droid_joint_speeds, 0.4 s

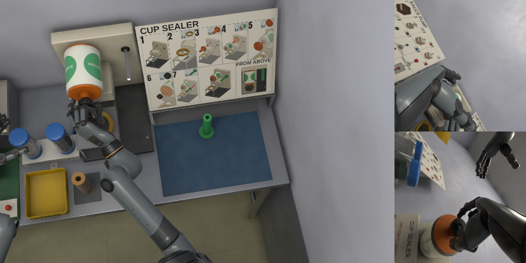R joints -4 11 -16 114 49 7 -98, 635 -179 1058, 96 -29 0, 22 74 63, 34, tips 17 12 124, 27 81 125, 6 44 75, -13 40 66. L joints 12 29 -31 126 2 -25 129, 563 9 1204, 28 -95 16, -96 -27 9, 96, tips 17 13 122, 29 -106 123, 6 -107 125, -18 -107 121. Torso joints 717. Base. Camera 15 -227 2228, 32 -16 -93, -44 -90 1

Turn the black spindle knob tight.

[0.01, -0.01, 0.00, -0.01, 0.00, 0.00, 0.00, 0.74, 0.000, 0.016, 0.000, -0.001, -0.018, 0.000, 0.000, 0.000, 0.000, 0.000, 0.000, 0.000, 0.00, 0.01, 0.00, -0.01, 0.01, 0.01, 0.00, 0.00, 0.000, 0.000, 0.000, 0.000, 0.000, 0.000, 0.000, 0.000, 0.000, 0.000, 0.000, 0.000, 0.000, 0.000, 0.000, 0.000]
